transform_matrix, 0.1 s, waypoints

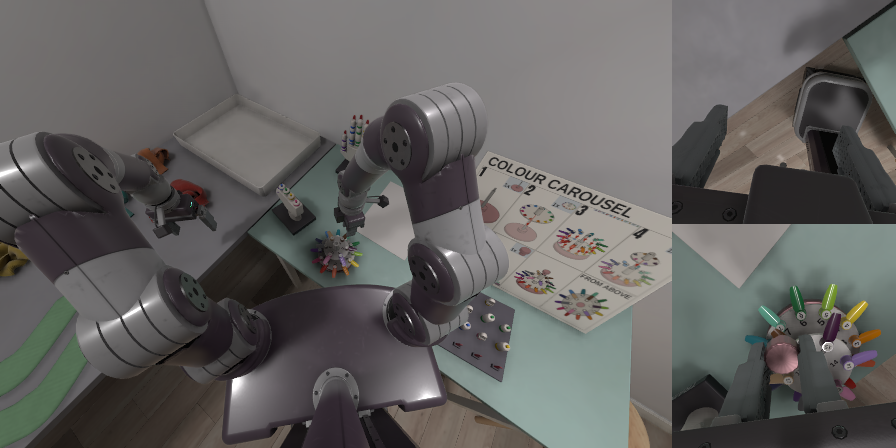R 346 -98 125, 1 0 -100, -99 -17 -1, 27. L 379 352 183, 1 0 -100, 0 -100 0, 94. Base. Camera 8 -8 748, 50 -7 -86, -14 -99 0
right matrix: 0.167 -0.986 0.006 0.346 -0.986 -0.167 -0.001 -0.098 0.002 -0.005 -1.000 0.125; gripper: 0.027
left matrix: 1.000 -0.001 0.007 0.379 -0.001 -1.000 0.003 0.352 0.007 -0.003 -1.000 0.183; gripper: 0.094
base: 0.000 0.000 0.000

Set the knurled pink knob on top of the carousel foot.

right matrix: 0.825 -0.565 0.005 0.325 -0.565 -0.825 0.001 -0.078 0.004 -0.004 -1.000 0.137; gripper: 0.023
left matrix: 1.000 0.000 -0.001 0.379 0.000 -1.000 0.000 0.352 -0.001 0.000 -1.000 0.183
base: 0.001 0.000 0.001
